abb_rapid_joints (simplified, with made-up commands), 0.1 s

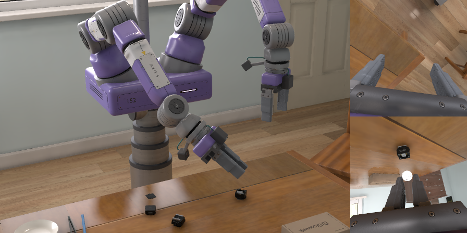R joints 1 66 -1 74 -101 -20 56, 681 -31 81, 56 55 -62, -70 71 0, 19. L joints -10 42 -14 91 -14 48 39, 512 190 142, 0 0 -100, -50 87 0, 94. Torso joints 198. Camera 1715 -679 691, -85 39 -36, 42 91 -2
T_ROB_R: MoveAbsJ [1.3,66.0,-1.3,74.1,-101.1,-20.4,55.6], v10, fine, tool0;
T_ROB_R: g_MoveTo 19.1;
T_ROB_L: MoveAbsJ [-9.7,42.3,-14.3,91.3,-14.4,48.1,38.8], v10, fine, tool0;
T_ROB_L: g_MoveTo 94.0;
Set_torso [197.5];

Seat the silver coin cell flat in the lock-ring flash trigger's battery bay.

T_ROB_R: MoveAbsJ [1.2,68.7,-1.3,71.4,-100.6,-20.0,55.6], v150, fine, tool0;
T_ROB_R: g_MoveTo 16.2;
T_ROB_L: MoveAbsJ [-9.6,42.3,-14.3,91.3,-14.4,48.1,38.8], v10, fine, tool0;
